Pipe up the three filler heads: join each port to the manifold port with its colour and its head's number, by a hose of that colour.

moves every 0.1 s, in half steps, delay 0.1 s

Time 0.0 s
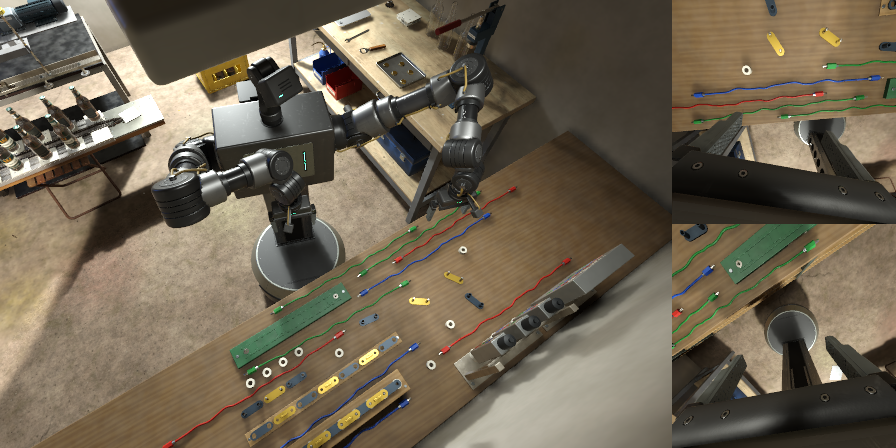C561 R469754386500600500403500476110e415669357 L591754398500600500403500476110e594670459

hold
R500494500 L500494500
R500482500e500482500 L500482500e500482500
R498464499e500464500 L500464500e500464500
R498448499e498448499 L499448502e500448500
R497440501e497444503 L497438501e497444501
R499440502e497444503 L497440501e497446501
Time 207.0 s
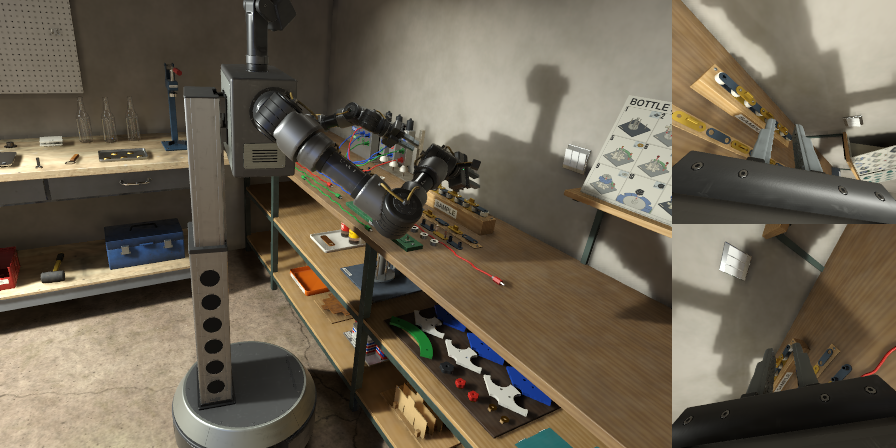C524 R616611596577543548503572431025e539606504 L583612700590543505537427442025e471607730

L500498498 B502500517
R501500496500502500500 L503500496 B501500510
hold
hold
hold
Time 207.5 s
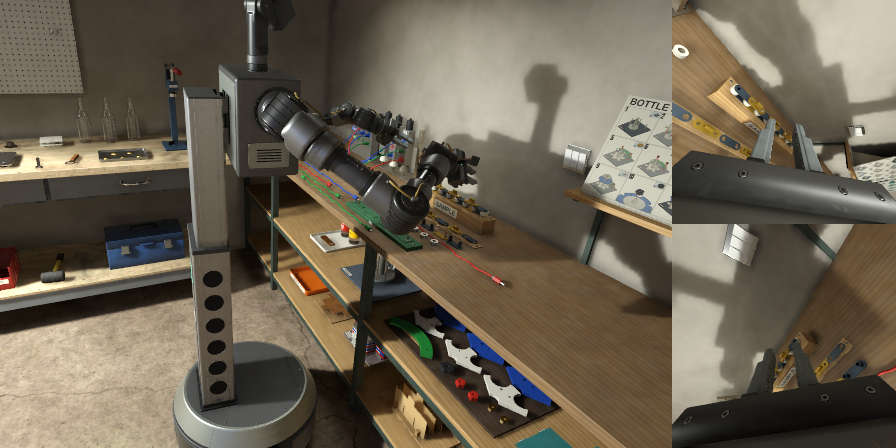C524 R617611604575543551506572431025e544606510 L579612707590543509540427444025e464607732

hold
L500500500500502500500
hold
hold
R500500500 L498500500
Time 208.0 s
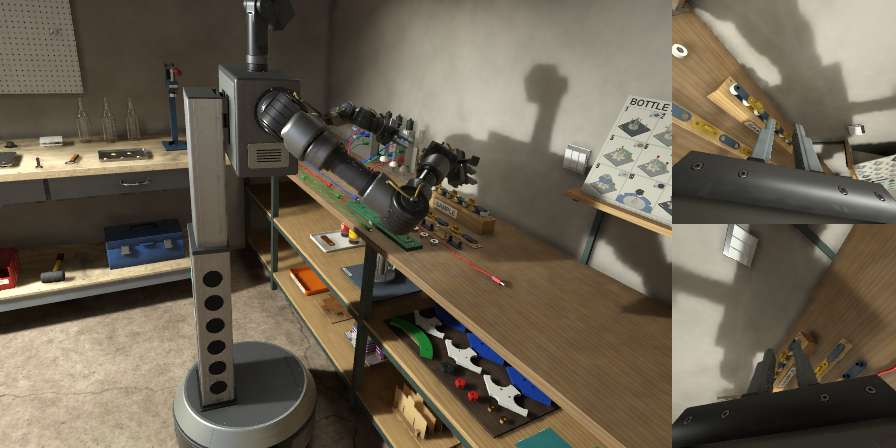C524 R617611603575543551506572431025e544606510 L579612707590543508539428443025e464607732

hold
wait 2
R513518484497510504500 L503518496500488502500
R527538469495520505500 L507538493499474506500
R538556453493530507500 L511554488498464508500
R543562448490532508500 L511556488498460510500
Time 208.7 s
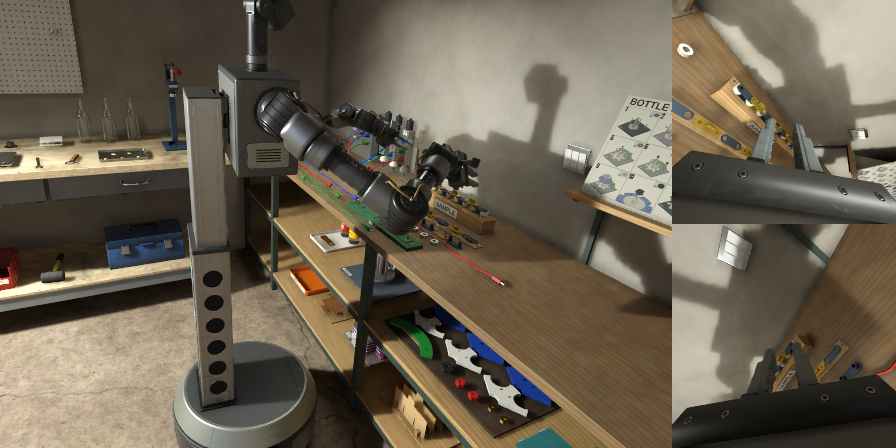C524 R619614601577544546501571430025e544607510 L580615706589544514544428446025e466609730

R543562448490532508500 L509562486498460510500
R541558449490534508500e502504513 L507562487498458510500
R537560448490534508500e503502515 L503560486498458510500
R535558448490534510500e505502517 L501558486498458510500
R532560445490532510500 L497560483498458512500
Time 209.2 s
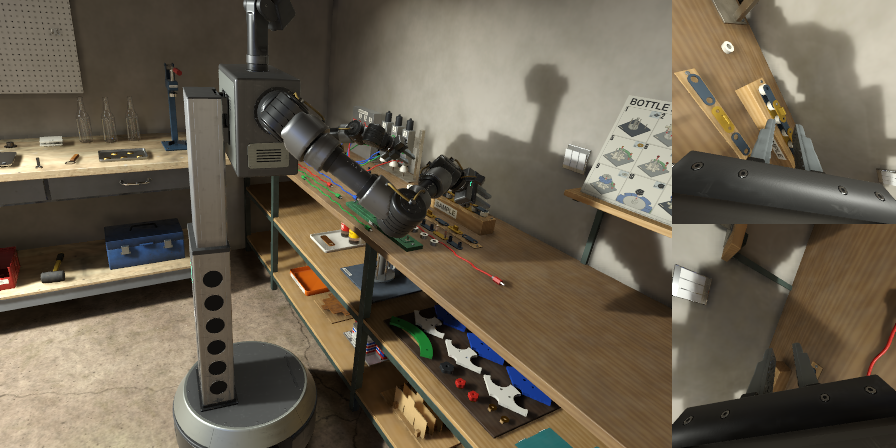C524 R628628589583552521477565428025e544609513 L582628703576551540564431465025e475612721

R528558444489532512500 L494558480497460514500
R519560445487532512500 L488558477497460516500
R513558446487532514500 L482556476497462516500
R507556444487532516500 L477556473496462518500
R501556443488532518500 L471556470496462518500
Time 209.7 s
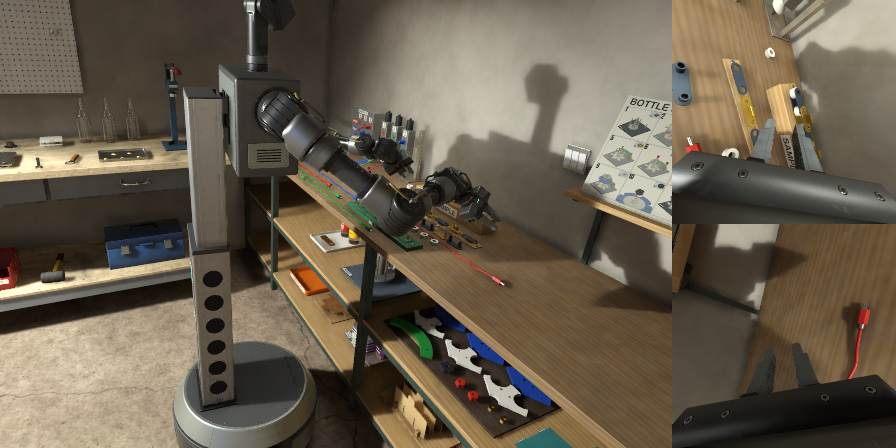C524 R634642576579561495453555431025e544611518 L580642699554559560578439490025e486613708

R495556444488532518500 L468556467496462520500
R489554443486530518500 L464554466496462520500
R485552442486530520500 L459552463494464521500
R481552443485528522500 L455552462493464523500
R479552445487530522500 L455552460493464523500
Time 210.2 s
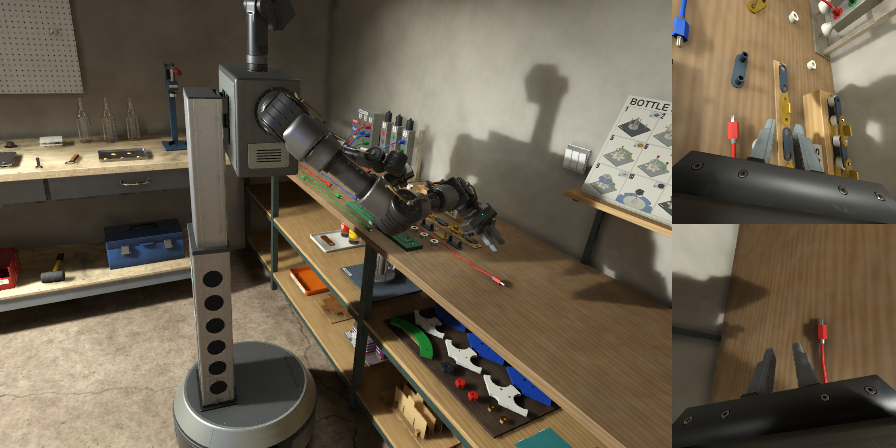C524 R633655563565570470430540441025e543614525 L573655691524567570586452517025e492617692

R478550447488528520500 L457550463494464521500
R479544451488526518500 L460544465494468519500
R484536458491520516500 L465536470495474515500
R489520475494514509500 L478522479496484509500
R494508491497506504500
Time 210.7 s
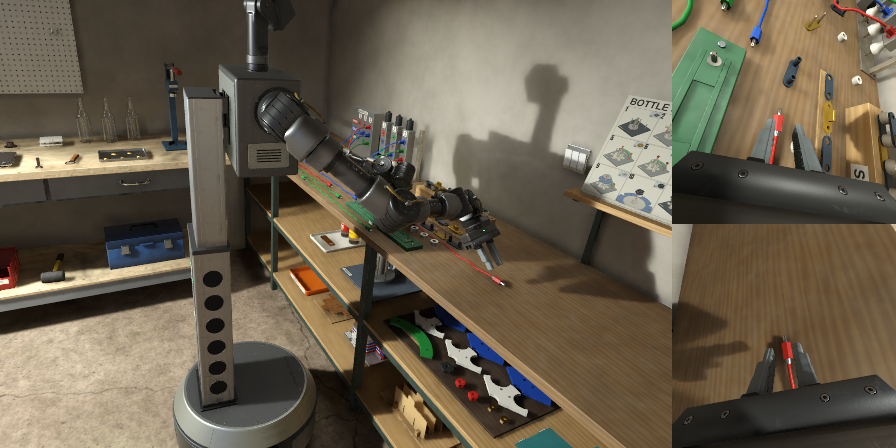C524 R629666551545575452414523454025e543615531 L563666683494572569584467542025e495619676

R498500500
hold
hold
hold
hold
R502498500
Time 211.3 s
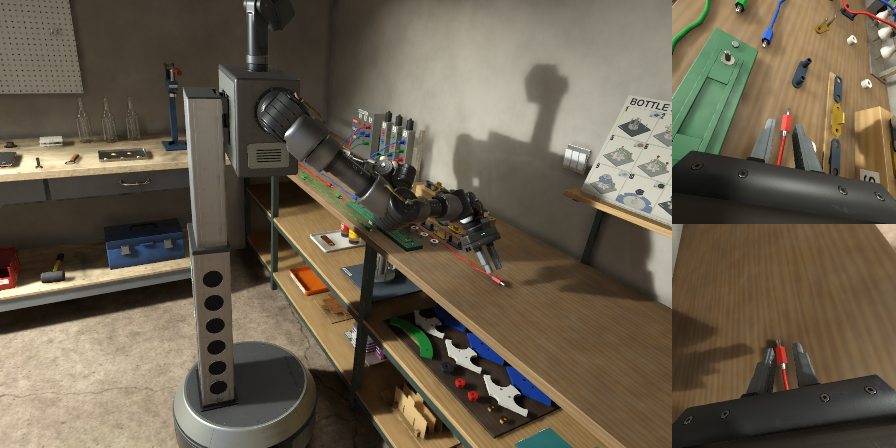C524 R628667549543575450412521456025e544615532 L562667682490573568584469545025e496619675

hold
hold
hold
R511508504496500509500 L504506519496500509500
R521516506492500517500 L507514536492498517500
R525526509491500516500 L509528538491498516500
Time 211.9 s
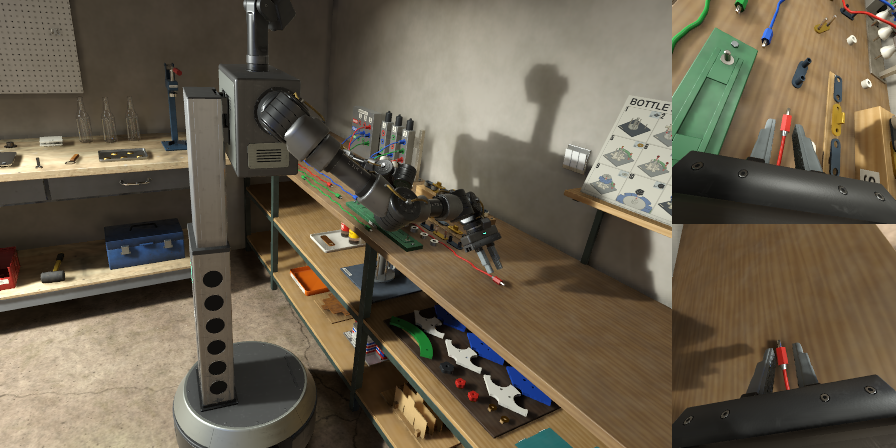C524 R629668549542575449412520456025e544614534 L562667682490573567584470545025e496618674

R517536508494498511500e523462566 L507540526494500511500
R509538504e512476549 L508540512
R504534501 L505532503
R500522500 L504520501500500500500
R500510500
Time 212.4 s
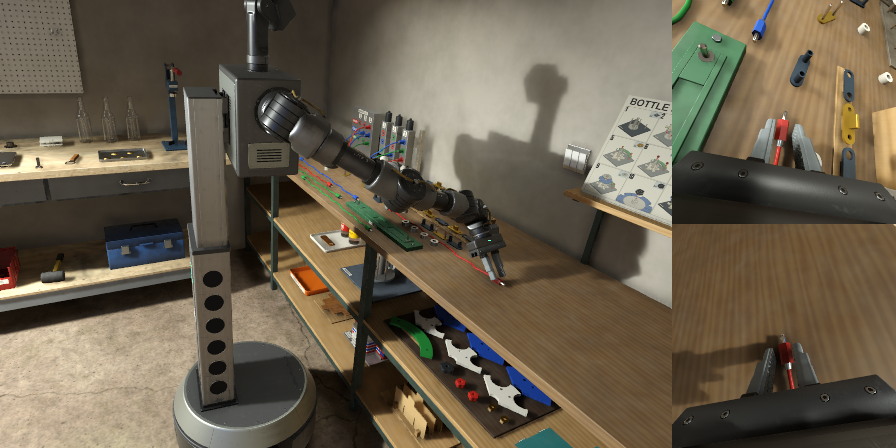C524 R633675551536576446411510455025e549606548 L564675688483575564586480547025e500614669

hold
hold
R500500502500500500475 L502502502500500498475
hold
R500500500
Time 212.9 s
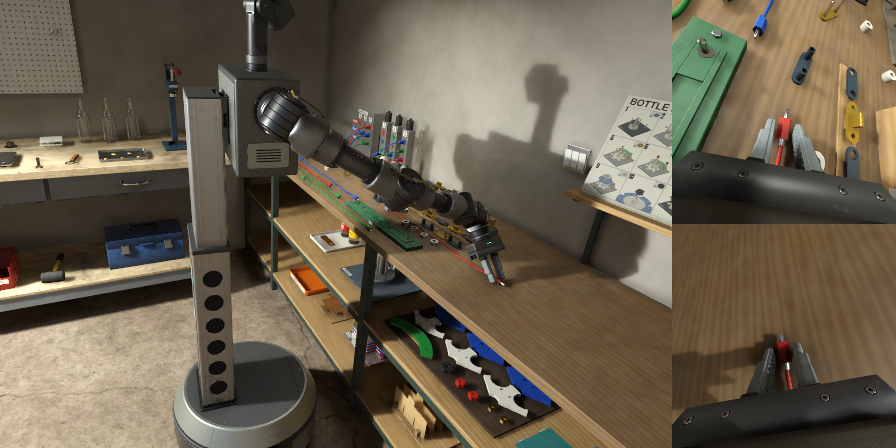C524 R633676551536576446411510455025e549606549 L564676688482575564586480547025e500614668

L500502502500500500500
hold
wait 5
R500502502
hold
hold
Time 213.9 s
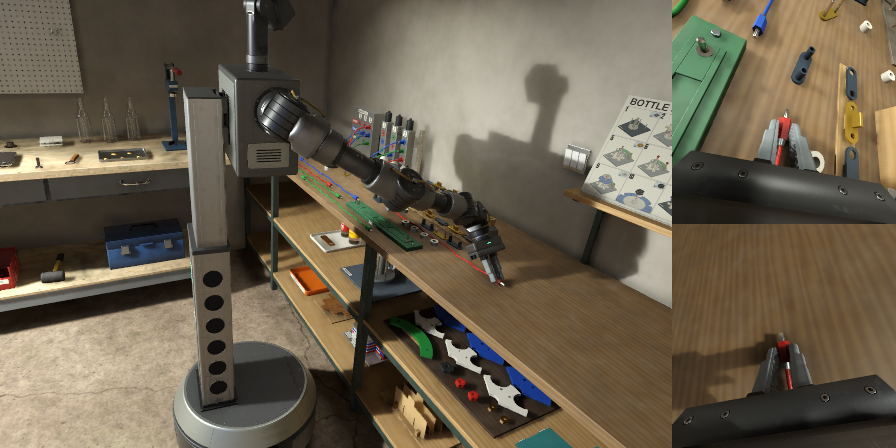C524 R633676551536576446411510455016e549606549 L564676688483575564586479547016e500614668

R499472504503500496500 L500470500501500496500
R499440506504500493500 L498438498504500493500
R499408506506498489500 L500408498507502487500
R498396512509496486500 L502398500507506485500
R503398525512488482500 L516400511508514479500
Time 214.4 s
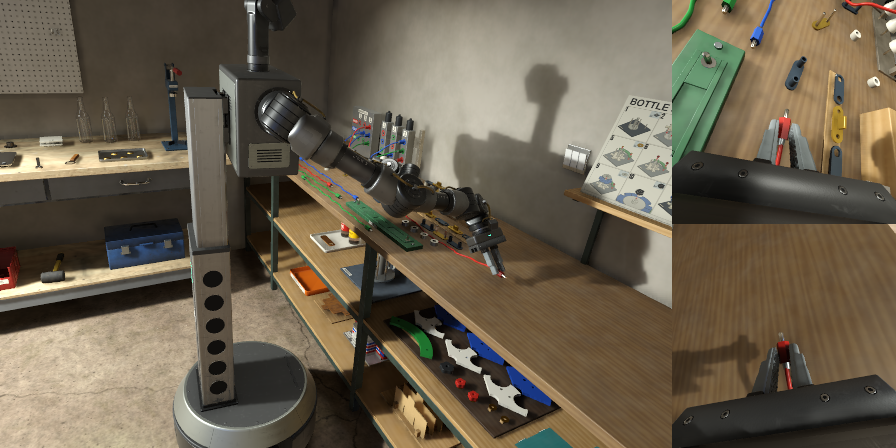C524 R633668552539576448412515455016e548609541 L564667688486574566585475546016e498616675

R510408541513480478500 L528410522509522475500
R514428552513474476500 L538428532510528471500
R517440557513472476500 L542440535510532471500
R515450558515470477500 L544448535508534471500
R515452558515468477500 L542454533508534473500
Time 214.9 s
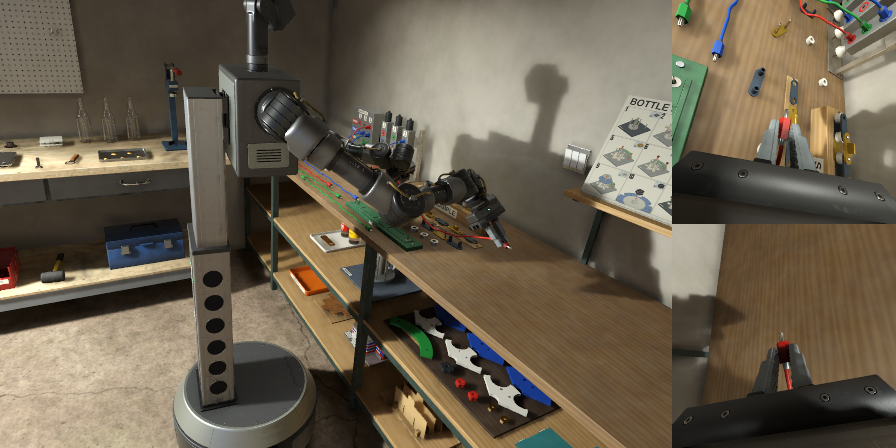C524 R635648561559572463424534445016e546611531 L571648693513570571585455529016e495614690

R509456557515468478500e501490465 L538456532508534473500
R503456558514468480500 L534456531507536475500
R496454560514468482500 L529454528505536475500
R488454561514466482500 L523454527505536476500
R479450561513464484500 L516452522504538478500
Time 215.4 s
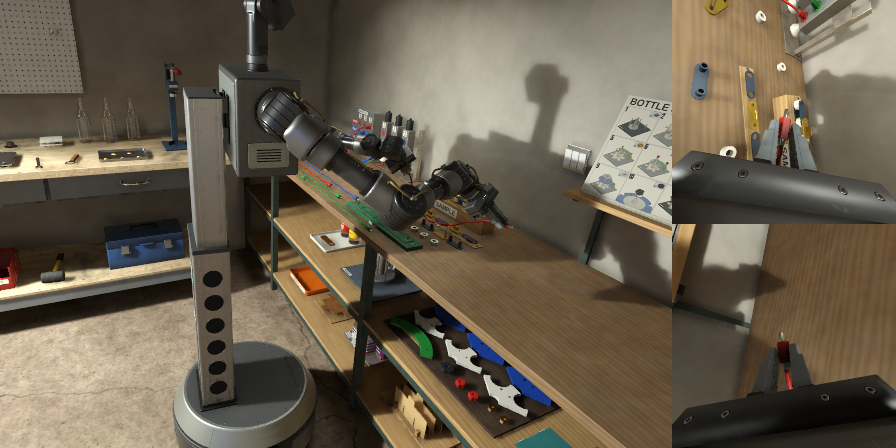C524 R637637574576563488447552433016e546610523 L579637700546559566578437502016e489611706

R474450558513464484500 L510450520504540480500
R466448556513464486500e493500472 L505448517504540480500e449482571
R460450557513464488500e493500472 L499450516504540480500
R454448558512464490500e493500476 L495448513504540482500
R450448557510462490500 L490450508503542484500
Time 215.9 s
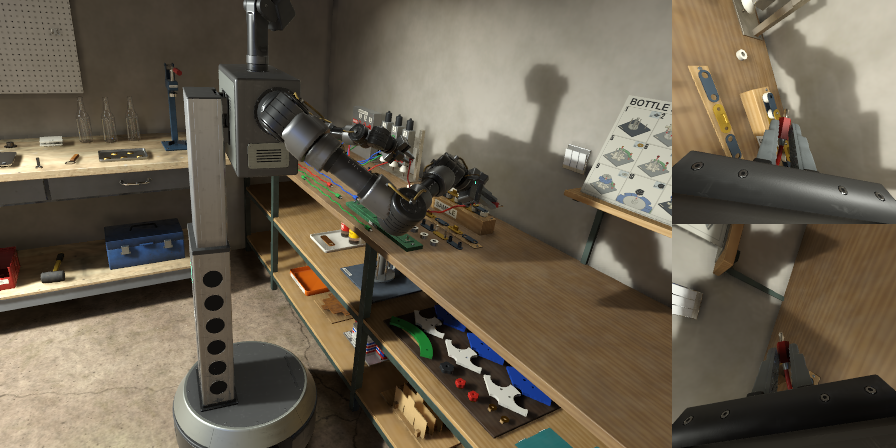C524 R630626588583554517474564428016e544610516 L582626705573547549563426478016e478607722

R446446554510462490500 L488448508503542484500
R444450554510462492500 L486448507503540484500
R452456547509468494500 L488454508503536486500
R464466538507474493500 L491464506502528490500
R479478522 L495480505501518494500
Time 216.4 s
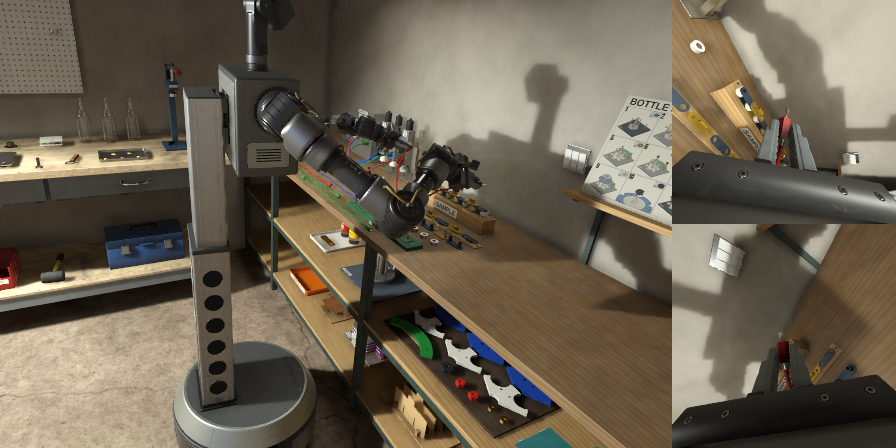C524 R618614601577545545500571429016e543610513 L579614706590536524543420458016e465604734

R492490511502494498500
hold
R500500498
hold
hold
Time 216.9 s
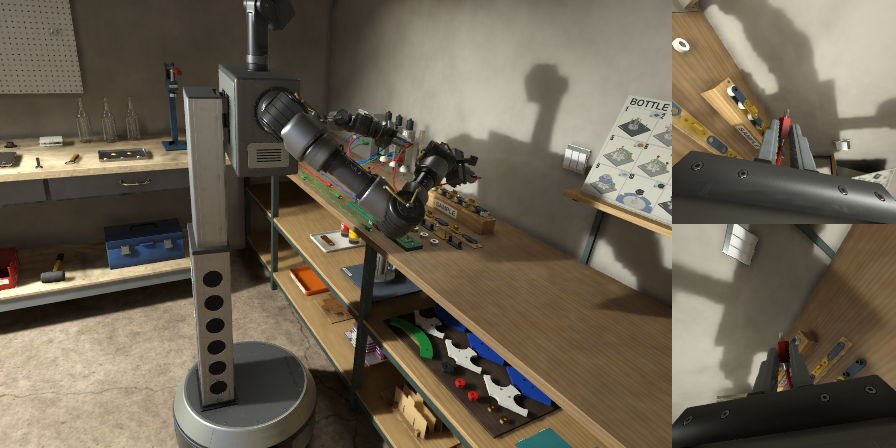C524 R616611604575543551505572431016e543610513 L578612707593534517538419455016e461602737

B500500499
R500500500 B500500494
B500500487
L500498498 B500500479
R501500496 L501498496 B500500472
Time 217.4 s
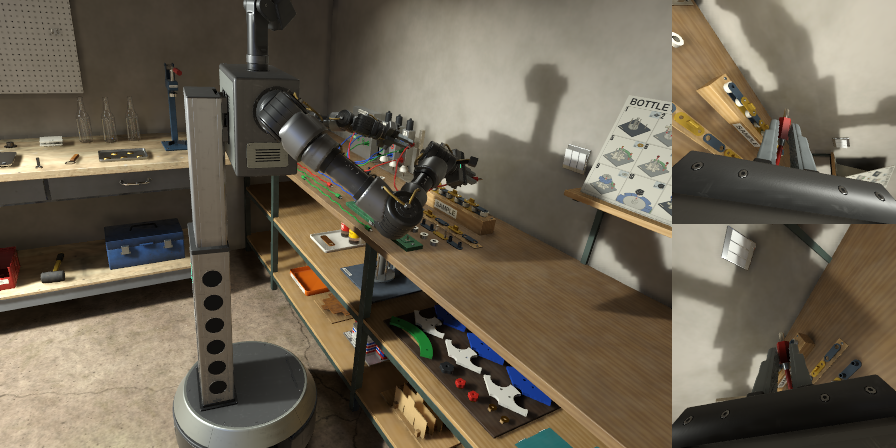C524 R616611600576543549504572431016e541610511 L581612704593534515537419454016e464602736

B500500465
L501500496 B500500459
R498500498 B500500453
B500500447
L500498498 B500500441
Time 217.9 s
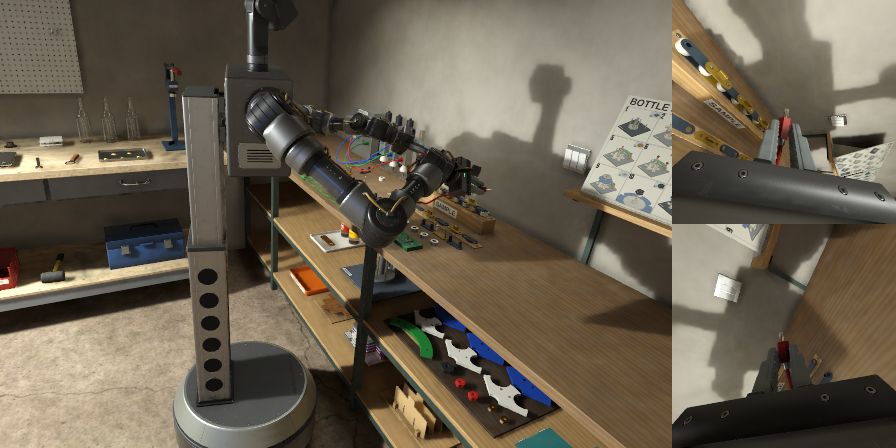C524 R615612573582543538494572431016e530610497 L595612681594534502530419449016e482602730

B500500436
R498498498 B500500431
B500500426
R498498498 L498500498 B500500422
B500500418
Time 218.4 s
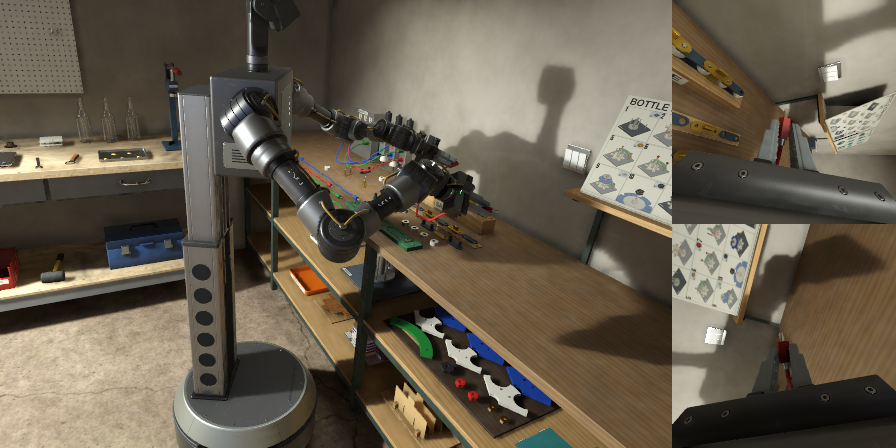C524 R604612529589543517478572434016e504610476 L611612639592534479517419444016e512602714

R498500498 B500500416
B500500414
B500500412
B500500411
B500500410
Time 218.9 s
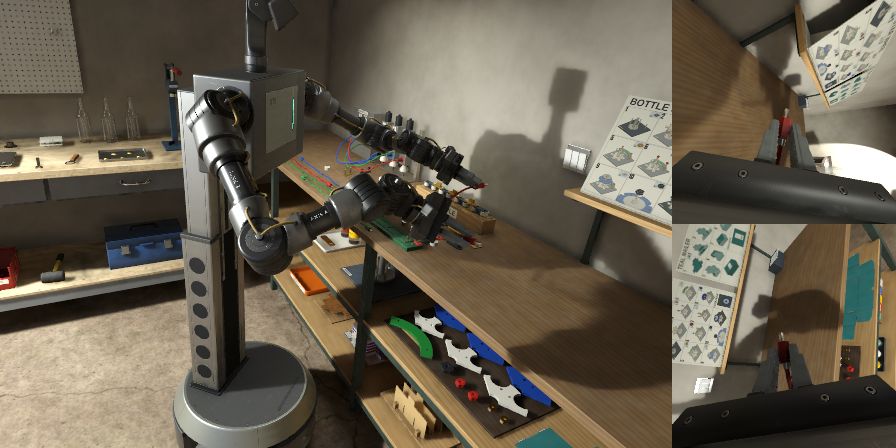C524 R576612479590543490459572444016e466610459 L616612581581534453499419441016e544602684

B500500409
B500500410
B500500411
B500500413
B500500415
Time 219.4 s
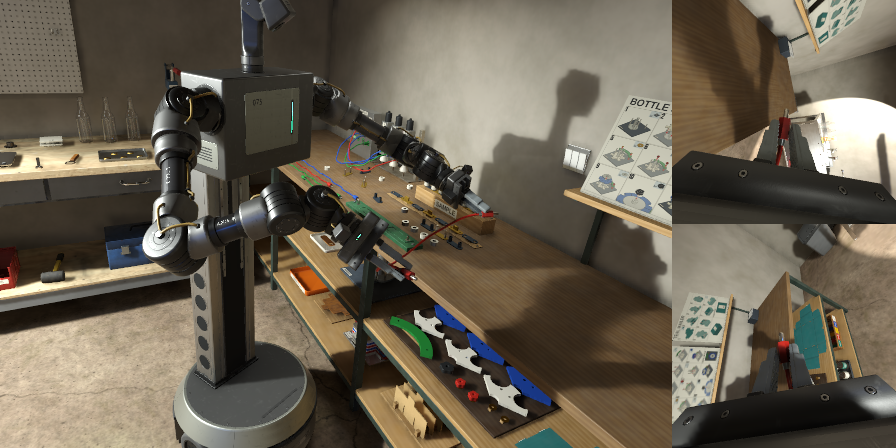C524 R532612438582543462443572460016e421610454 L602612523562534429481419444016e566602643

B500500417
B500500421
B500500425
B500500429
B500500434
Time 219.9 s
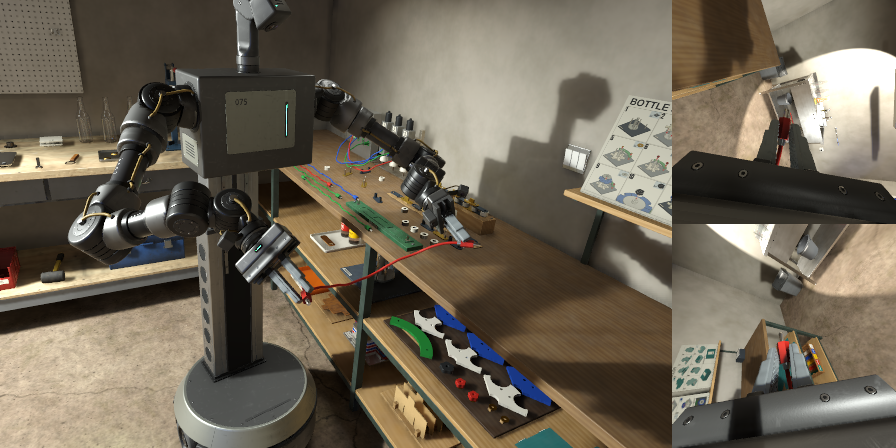C524 R484612415568543440434572477016e381610462 L575612477540534415466419452016e574602601

R502498502 L502498502 B500500439
B500500444
B500500450
R502500500 B500500457
L502500502 B500500463
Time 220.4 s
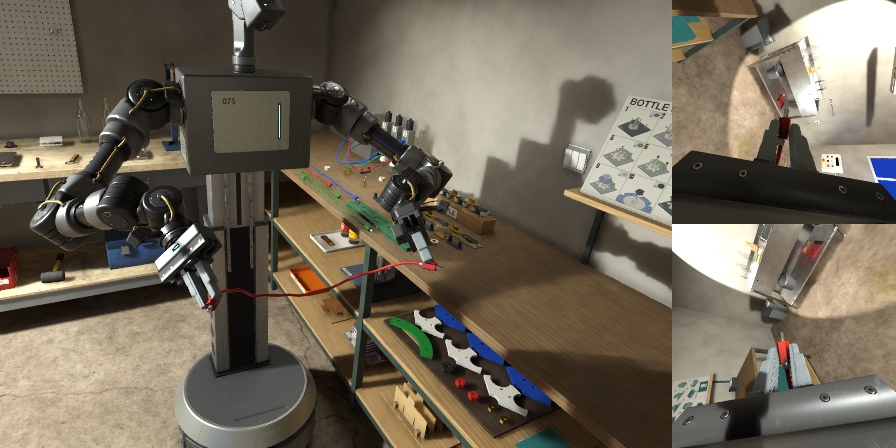C524 R447612408554543428431572491016e354610475 L548612450522534409457419460016e573602570

B500500469
R502498500 B500500476
L502500502 B500500484
R504498501 L504500503 B500500491
B499500497
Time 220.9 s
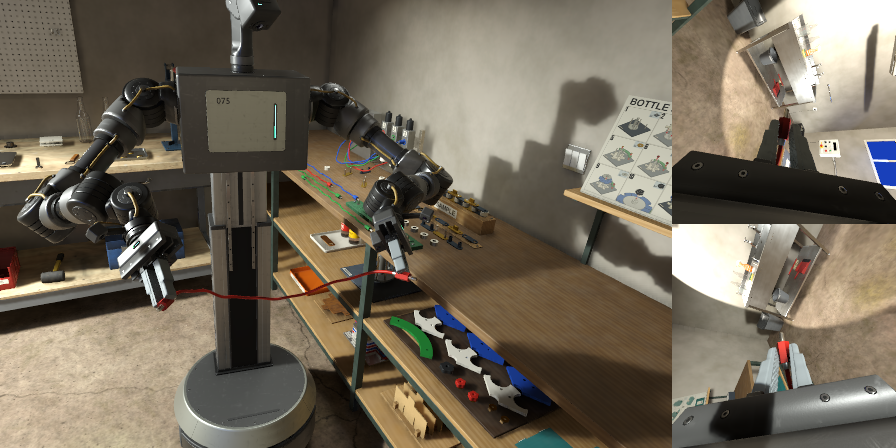C524 R430611407548543423431572497016e343610483 L535612440513534407453419464016e569602556

B494500500
B487500501
B480500500
B473500500
B466500500
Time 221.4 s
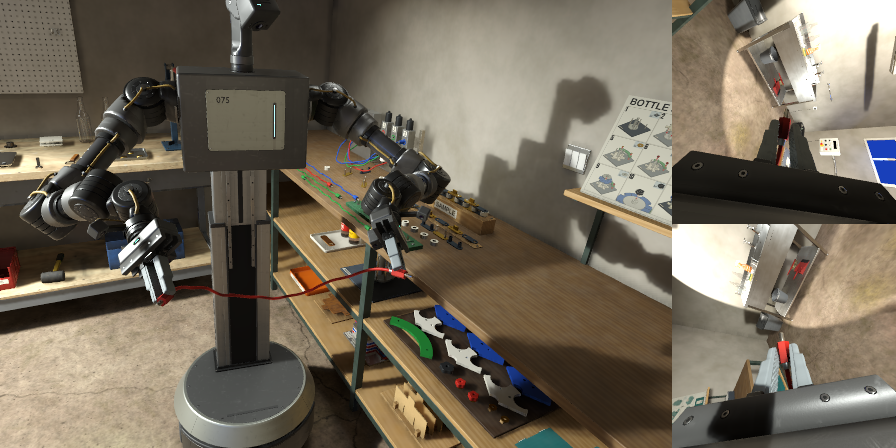C524 R429612412547543423431572498016e341610488 L534612445513534407453419464016e568602560

B459500500
B453500500
B447500500
B442500500
B437500500
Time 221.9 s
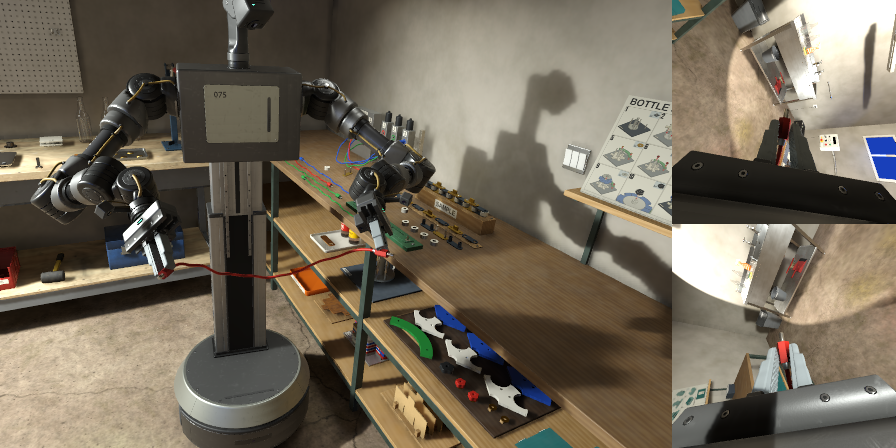C524 R422612434547543423431572498016e334610508 L527612467513534407453419464016e562602580

B432500500
B430500501
B428500501
B425500500
B424500500
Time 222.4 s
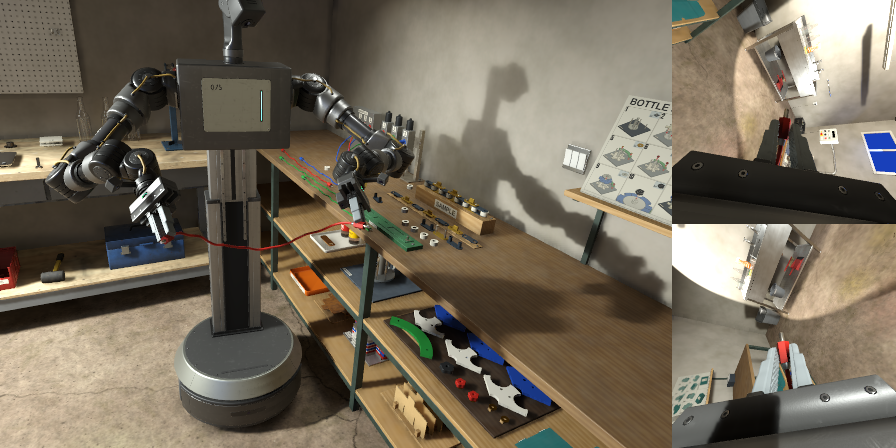C524 R411611468548543423431572497016e324610541 L516612501513534407453419464016e551602613

B422500500
B423500500
B423500500
B424500500
B427500500
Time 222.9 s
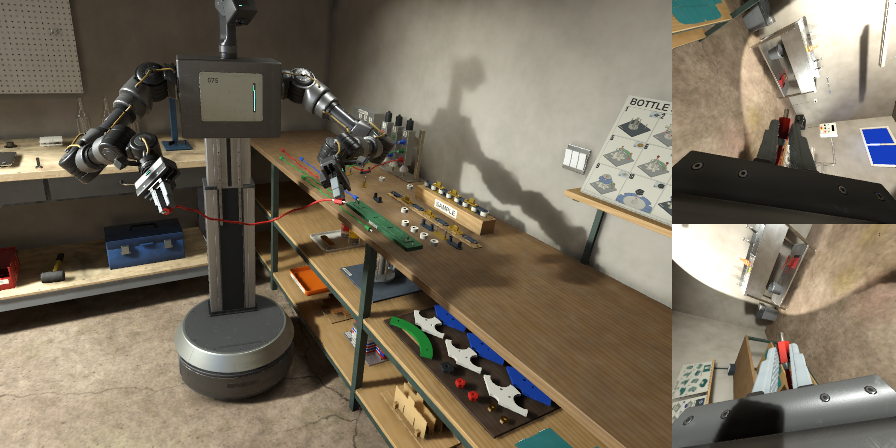C524 R399611506547543423431572497016e312610578 L504612539513534407453419464016e539602651

B430500500
B435500500
B438500501
B443500500
B448500500
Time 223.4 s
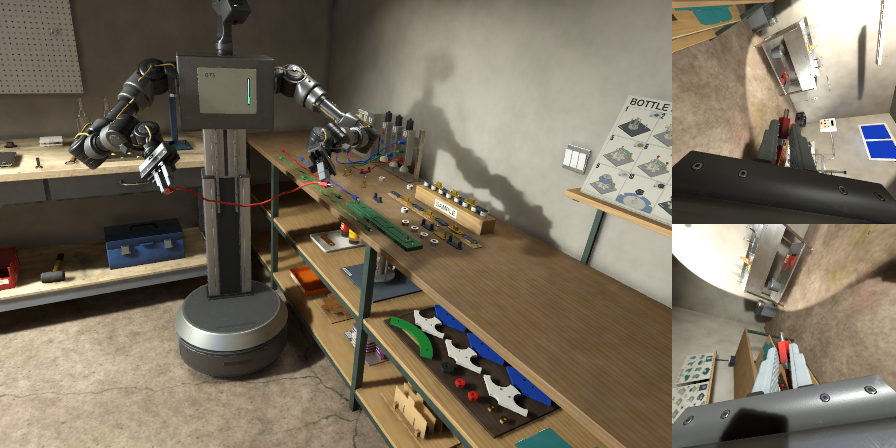C524 R389611538548543423431572497016e302610612 L494611571513534407453419464016e529602684

B453500500
B460500500
B467500500
B474500500
B480500500
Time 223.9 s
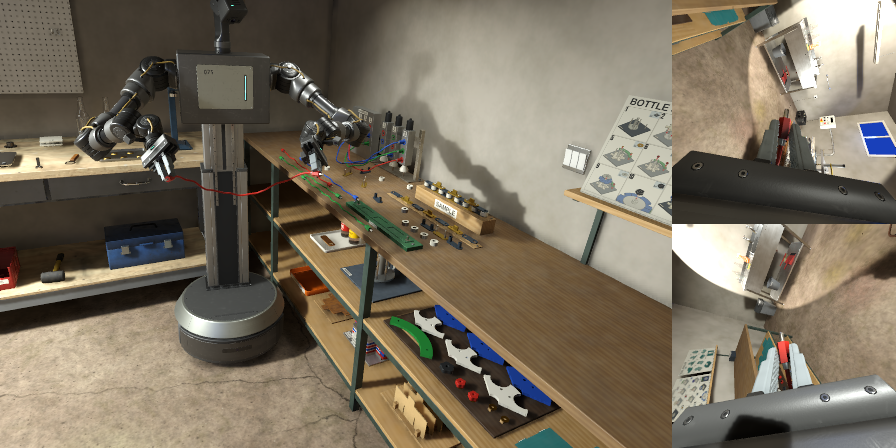C524 R383611559548543423431572497016e295610633 L487611592513534407453419464016e522602706

B488500500
B495500501
B500500504
B501500509
B501500516
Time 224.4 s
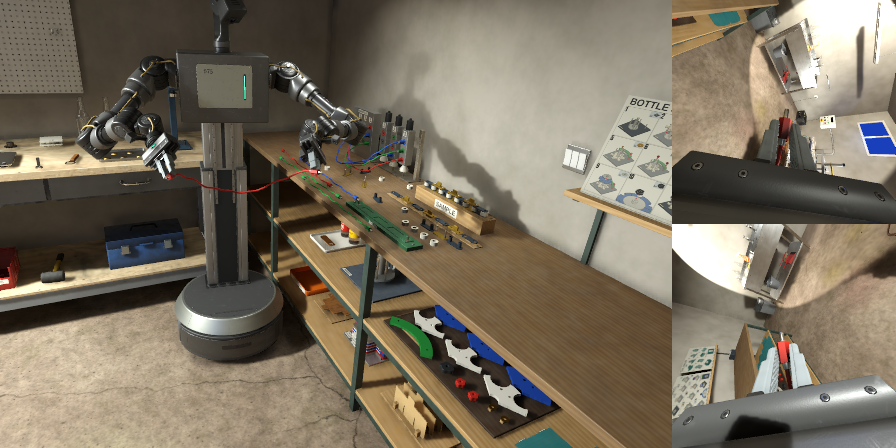C524 R382611562548543423431572497016e294610639 L487612596514534407454419464016e520602712

B500500523
R503496505 B501500530
L503498505 B501500535
B501500541
B501500546
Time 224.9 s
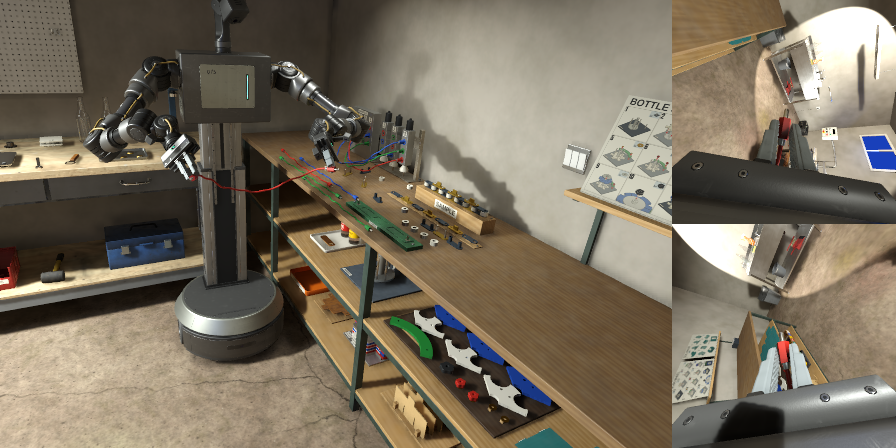C524 R401611563555543428431572490016e304610631 L502611607523534409457419459016e523602724

B501500553
R502500502 B502500557
R502500502500498500500 L501498504 B502500562
R502500502 L502500502 B502500567
R502500500 B501500572
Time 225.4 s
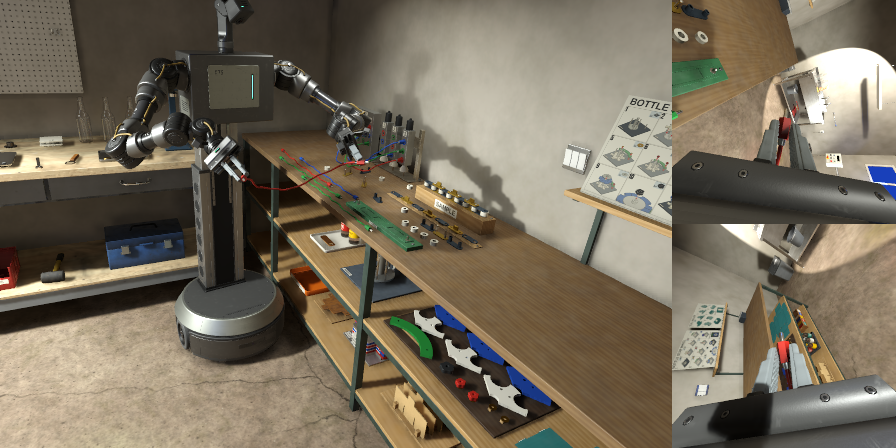C524 R438612571569543441435572476016e328610618 L528611634540534415466419452016e526602751

B502500576
L499498504 B502500578
B502500581
L500500502500498500500 B502500585
R500498502 B502500588
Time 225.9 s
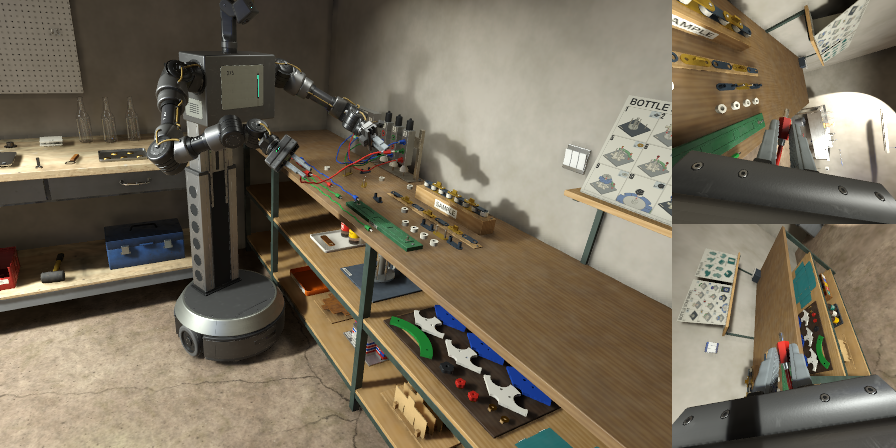C524 R486612593582543463444572459016e365610609 L555612678562534429481419444016e521602789

B502500588
L500498502 B503500589
B503500591
B503500592
B502500591
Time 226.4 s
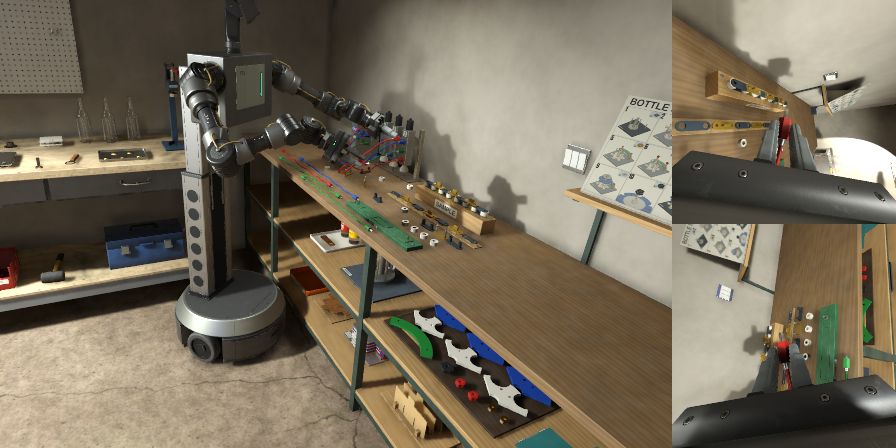C524 R530612633590543490459572444016e411610610 L569612736582534453500419441016e502602831

B502500590
B502500589
B502500587
B502500586
B503500584
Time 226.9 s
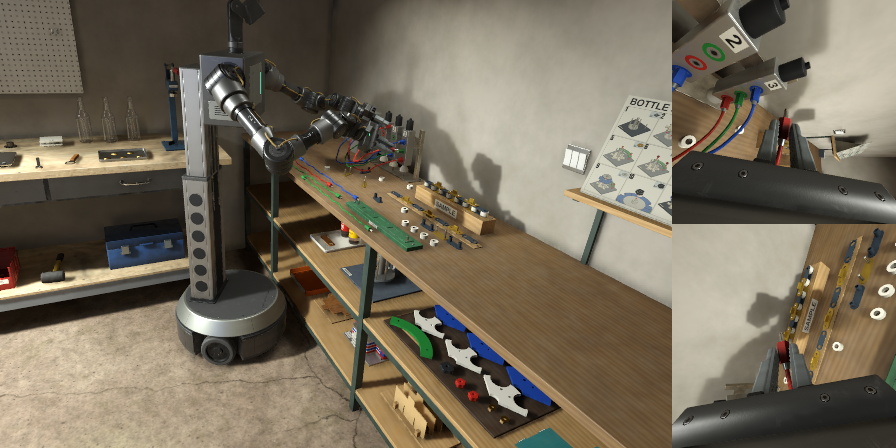C524 R559611685588543519479572434016e453610626 L564612795592534481518419444016e471602864

B503500581
B502500577
L500500498 B502500574
B502500569
B502500564
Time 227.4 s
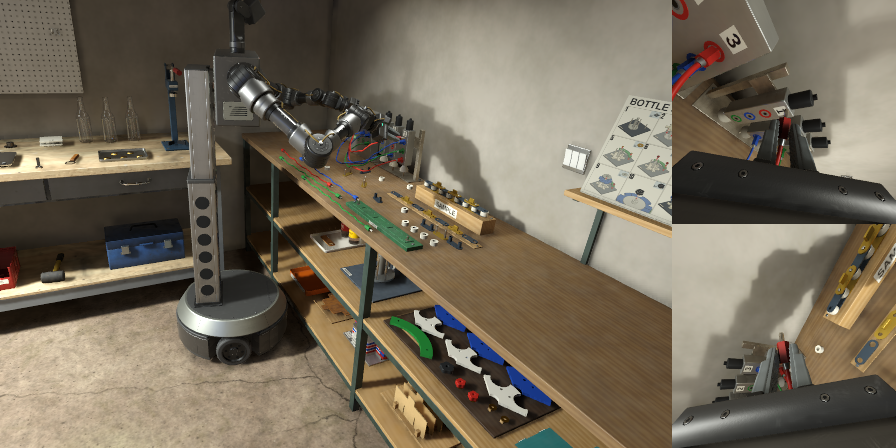C524 R571611737580543542498572431016e486610651 L545612843594534507533419451016e435602884

R501500496 B501500559
L500498498 B501500554
B501500549
B502500543
B501500537
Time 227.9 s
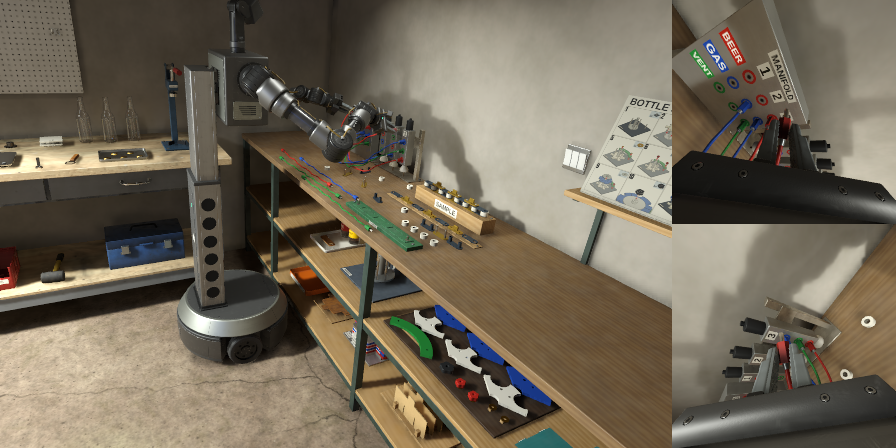C524 R570611774570543557512572432016e504610674 L524612873591534525542419459016e407602892

R500500498 L502500498 B501500531
B501500526
R499498496 L501498496 B501500519
B500500513
R501500496 L503500496500502500500
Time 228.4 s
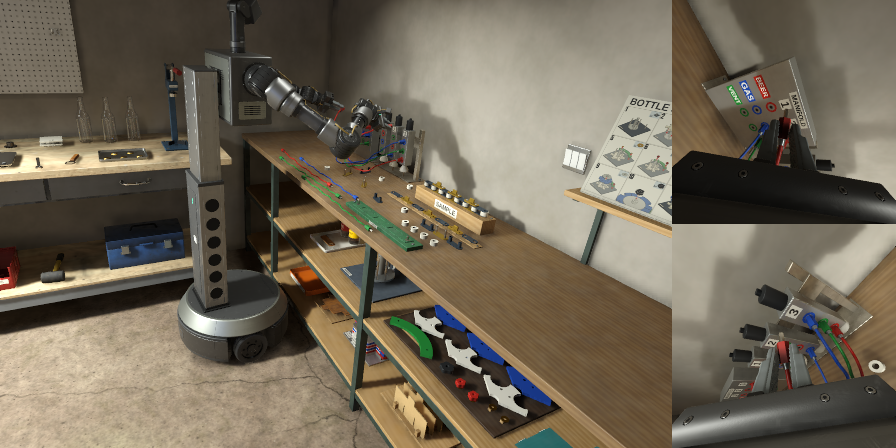C524 R567611791564543564518572433016e512610688 L512612886588534534546419463016e392602894

hold
hold
hold
hold
hold
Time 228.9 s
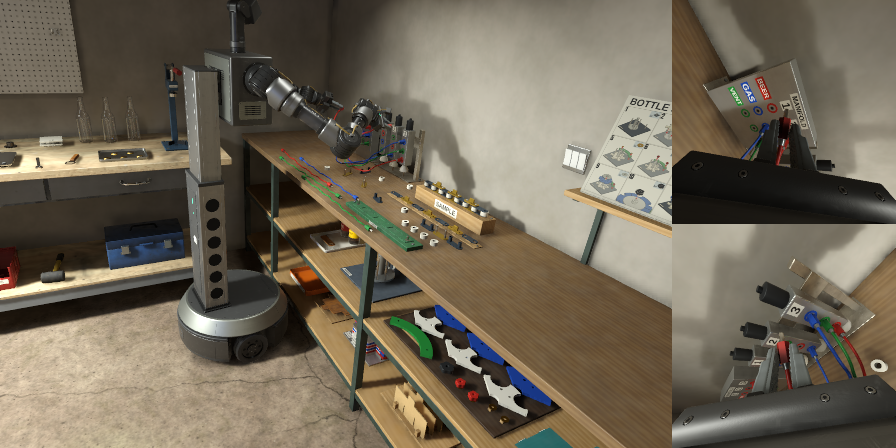C524 R567612792564543564519572433016e512610689 L511612886588534534546419463016e391602894

R496500511488494500500 L514500493507510506500
R491502523474488497500 L529502486513522509500
R490504531466484497500 L540504482518530512500
R489508533462484498500 L540508484518532514500
R492510531462486498500 L540506484517532516500
